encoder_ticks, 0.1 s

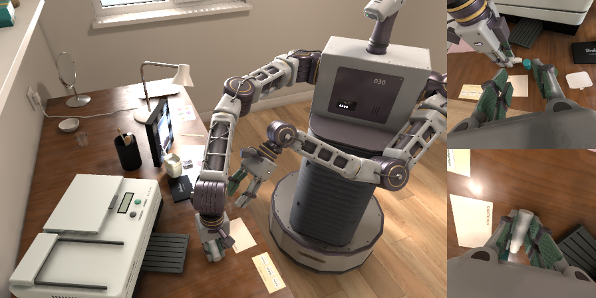R joints 93 25 -104 45 101 -83 -26, 764 -281 20, 0 0 -100, 70 -71 0, 23. L joints 52 -16 -53 79 8 -80 36, 627 -272 112, 66 -34 -67, -44 -90 1, 48. Torso joints 161. Camera 1173 -44 801, -68 -33 -65, -43 90 -1
3107,2332,870,2556,3192,1102,1753,23,2642,1864,1443,2946,2135,1136,2459,48,161

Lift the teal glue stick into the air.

3137,2335,851,2571,3208,1092,1759,1,2641,1864,1443,2947,2134,1137,2459,48,161
